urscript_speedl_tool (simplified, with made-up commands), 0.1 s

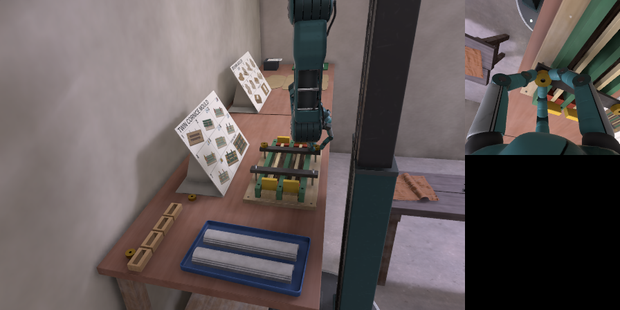R 285 610 1164, 0 100 1, -94 0 33, 21, tips 0 -19 151, 17 10 152, -16 9 151. Base. Camera 701, -4 47 88, 100 8 0

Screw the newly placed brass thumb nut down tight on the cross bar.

speedl(in_tool([0.000, 0.000, 0.000, 0.00, 0.00, 0.00]), a=5)
rq_move(244)
set_thumb([0.000, 0.000, 0.000])
set_index([0.000, 0.000, 0.000])
set_middle([0.000, 0.000, 0.000])
set_base([0.000, 0.000, 0.00])
